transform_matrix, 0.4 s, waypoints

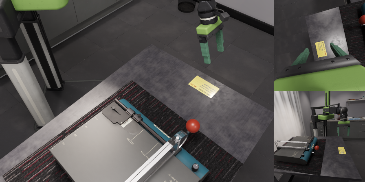R 774 -416 210, 27 -28 -92, -71 -70 0, 88. Camera 439 -1163 909, 2 63 -77, 100 -4 -1
matrix: 0.649 -0.710 0.275 0.774 -0.653 -0.705 -0.278 -0.416 0.391 0.001 -0.920 0.210; gripper: 0.088

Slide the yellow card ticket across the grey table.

matrix: 0.649 -0.710 0.274 0.774 -0.653 -0.704 -0.278 -0.416 0.390 0.001 -0.921 0.103
